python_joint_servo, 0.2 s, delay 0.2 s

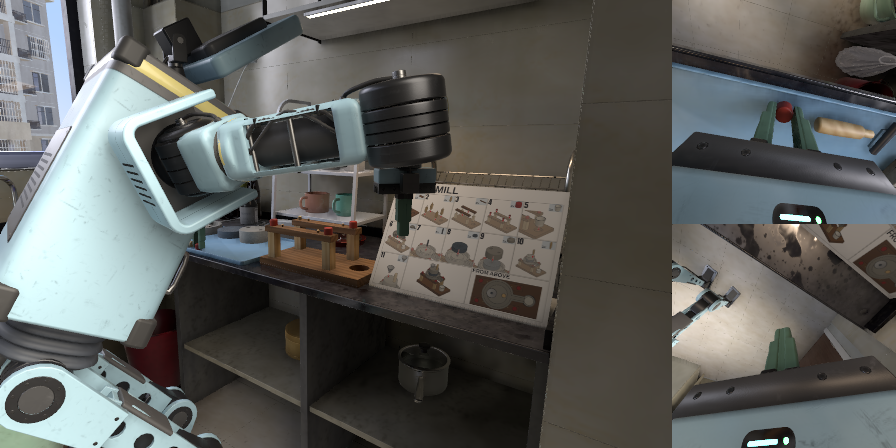R joints 143 71 -105 118 -81 93 -11, 433 -354 201, 1 -1 -100, 85 -52 1, 0. L joints 110 98 -103 128 77 -72 47, 313 458 26, -1 0 -100, -27 96 0, 23. Torso joints 371. Base. Camera -155 -873 363, 62 76 -19, 78 -63 1
right.servo_j([2.489, 1.235, -1.826, 2.068, -1.410, 1.615, -0.200])
right.gripper.move(0.000)
left.servo_j([1.918, 1.706, -1.798, 2.229, 1.341, -1.253, 0.827])
left.gripper.move(0.023)
torso.move(0.371)
base.move(0.000, 0.000, 0.000)

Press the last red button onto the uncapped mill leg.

right.servo_j([2.488, 1.234, -1.826, 2.066, -1.410, 1.615, -0.200])
left.servo_j([1.980, 1.695, -1.648, 2.273, 1.462, -1.428, 0.743])
left.gripper.move(0.000)
